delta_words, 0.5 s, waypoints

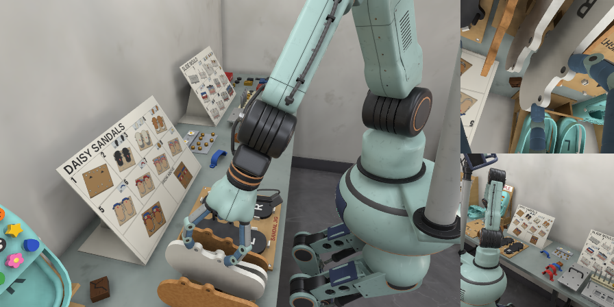R -39 437 365, -37 92 -10, -17 -17 -97, 101, tips 0 -88 144, 38 23 147, -37 22 147. Base. Camera 587, -1 54 84, 100 1 0

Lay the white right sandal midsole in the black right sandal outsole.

R right 5 up 100 away 31 tipaway 1 tipright 2 close 15t500500500i489498498m511499498 B500500500
